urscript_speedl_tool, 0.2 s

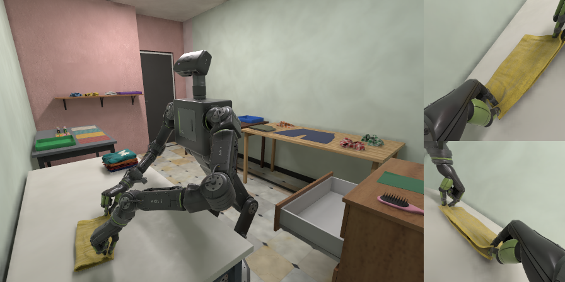R -485 562 817, -16 81 -56, -48 -56 -68, 0, tips 15 41 125, 16 54 126, 6 45 63, -10 42 56, -22 41 51. L -375 563 592, 0 100 -1, 98 1 19, 0, tips 15 -41 123, 17 -57 124, 6 -45 63, -10 -42 56, -22 -41 51. Base. Camera 1370, -1 27 96, 100 2 0

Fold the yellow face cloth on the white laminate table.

speedl(in_tool([-0.004, -0.003, -0.008, 0.00, 0.00, 0.00]), a=5) # right
rq_move(255) # right
set_thumb([-0.014, -0.186, 0.070]) # right
set_index([-0.034, 0.190, 0.075]) # right
set_middle([0.000, 0.000, 0.032]) # right
set_ring([0.000, -0.007, 0.032]) # right
set_little([0.005, -0.006, 0.031]) # right
speedl(in_tool([0.003, 0.006, -0.006, 0.00, 0.00, 0.00]), a=5) # left
rq_move(250) # left
set_thumb([-0.015, 0.171, 0.065]) # left
set_index([-0.024, -0.155, 0.065]) # left
set_middle([0.000, 0.005, 0.025]) # left
set_ring([0.000, 0.005, 0.020]) # left
set_little([0.001, 0.009, 0.024]) # left
set_base([0.000, 0.000, 0.00])
